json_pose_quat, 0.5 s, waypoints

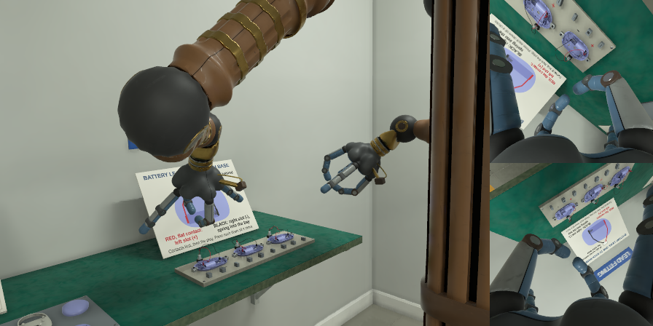R 412 -171 1063, 72 33 -61, 56 26 79, 14, tips 0 -16 162, 146 0 157, 0 17 163, -146 0 157. L 536 273 1025, 47 -18 -86, -87 7 -49, 16, tips 0 18 163, 144 0 159, 0 -18 163, -146 0 158. Base. Camera -320 846 1302, 74 -66 -13, -67 -74 -4
{"right": {"position": [0.412, -0.171, 1.063], "rotation": [0.237, 0.484, 0.757, 0.371], "gripper": 0.014, "thumb": [0.000, -0.016, 0.162], "index": [0.146, 0.000, 0.157], "middle": [0.000, 0.017, 0.163], "ring": [-0.146, 0.000, 0.157]}, "left": {"position": [0.536, 0.273, 1.025], "rotation": [0.122, -0.642, 0.721, -0.231], "gripper": 0.016, "thumb": [0.000, 0.018, 0.163], "index": [0.144, 0.000, 0.159], "middle": [0.000, -0.018, 0.163], "ring": [-0.146, 0.000, 0.158]}, "base": [0.000, 0.000, 0.000]}

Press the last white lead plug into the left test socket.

{"right": {"position": [0.410, -0.171, 1.063], "rotation": [0.239, 0.484, 0.756, 0.369], "thumb": [0.000, -0.016, 0.163], "ring": [-0.146, 0.000, 0.158]}, "left": {"position": [0.486, 0.308, 1.062], "rotation": [0.251, -0.555, 0.720, -0.333], "index": [0.146, 0.000, 0.158], "ring": [-0.146, 0.000, 0.157]}}
